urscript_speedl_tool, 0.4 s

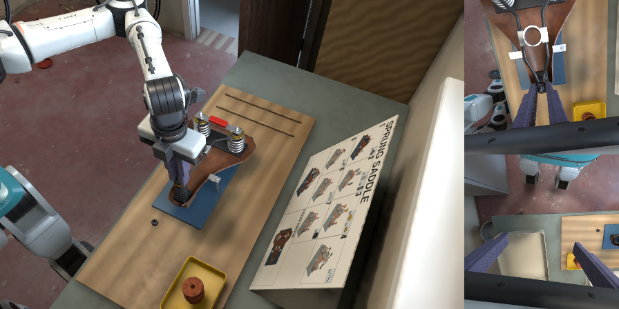R -385 481 163, 0 100 0, 61 0 79, 128. L -105 715 448, 0 100 0, 89 0 -45, 18. Base. Camera 870, 2 81 58, 100 -2 0

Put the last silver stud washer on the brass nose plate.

speedl(in_tool([0.000, 0.000, 0.000, 0.00, 0.00, 0.00]), a=5) # right
rq_move(0) # right
speedl(in_tool([0.000, 0.000, 0.001, 0.00, 0.00, -0.02]), a=5) # left
rq_move(190) # left
set_base([0.000, 0.000, 0.000])
